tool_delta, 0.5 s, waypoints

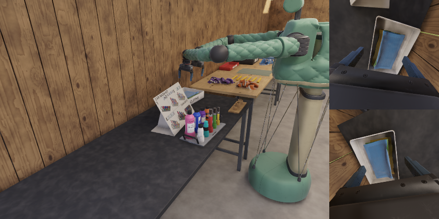R 276 516 2047, -8 99 6, 78 10 -62, 110. L 157 516 1898, -8 100 6, -78 -10 61, 110. Base. Camera 774, -2 39 92, 100 5 0

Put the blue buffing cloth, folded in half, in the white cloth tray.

R521521413490499491500 L490462411511501490500 B500500500
